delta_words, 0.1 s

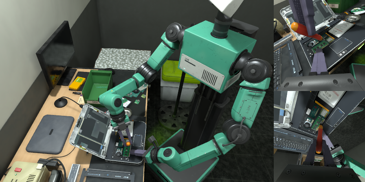R -36 842 539, 27 90 -33, 92 -14 36, 19. L -11 919 534, -73 54 41, 57 17 80, 0. Camera 963, 1 68 73, 100 -1 0

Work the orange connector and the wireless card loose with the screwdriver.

R left 1 up 1 away 8 tipnear 5 close 19 L right 3 down 15 tipnear 1 tipright 2 open 1
